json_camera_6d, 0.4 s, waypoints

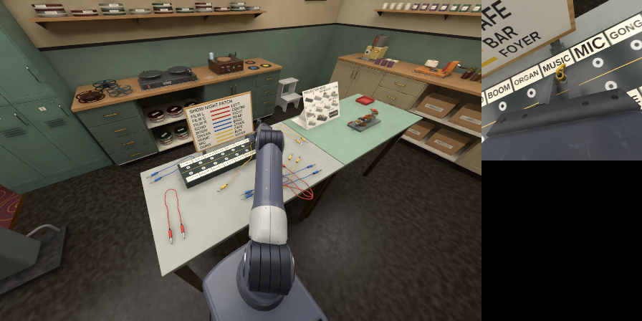R 83 -138 1109, -22 13 97, 93 -26 25, 23. Base. Head -31 45. Camera 762, 0 -70 -71
{"arm": {"position": [0.083, -0.138, 1.109], "rotation": [-0.284, -0.957, 0.064, 0.933, -0.261, 0.249], "gripper": 0.023}, "base": [0.000, 0.000, 0.000], "head": [-0.549, 0.787]}

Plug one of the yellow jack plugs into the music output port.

{"arm": {"position": [0.083, -0.141, 1.106], "rotation": [-0.280, -0.957, 0.071, 0.932, -0.254, 0.257], "gripper": 0.023}, "base": [0.000, 0.000, 0.001], "head": [-0.548, 0.788]}
